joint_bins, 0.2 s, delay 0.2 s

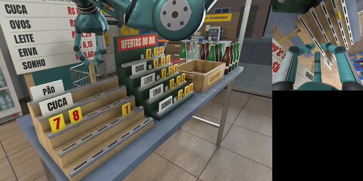R joints -16 29 92 -43 -100 -114, 565 53 247, 14 -1 -99, -44 90 -7, 21, tips 0 -18 153, 16 9 153, -16 9 153. Torso joints 835. Camera 113 376 354, 60 -71 -38, -77 -63 -3

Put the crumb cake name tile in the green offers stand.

110 136 104 125 129 152 36 128 128 128 128 128 128 128 128 128 128
